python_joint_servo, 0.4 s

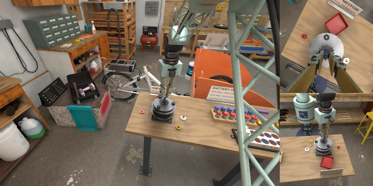R joints -24 36 96 0 48 -8, 760 326 203, 1 0 -100, 53 -85 0, 19. Torso joints 148. Base. Camera 61 241 732, 74 29 -60, 36 -93 0
arm.servo_j([-0.420, 0.622, 1.671, -0.001, 0.841, -0.133])
arm.gripper.move(0.019)
torso.move(0.148)
base.move(0.000, 0.000, 0.000)

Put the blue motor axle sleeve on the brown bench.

arm.servo_j([-0.413, 0.546, 1.721, 0.000, 0.872, -0.140])
arm.gripper.move(0.000)
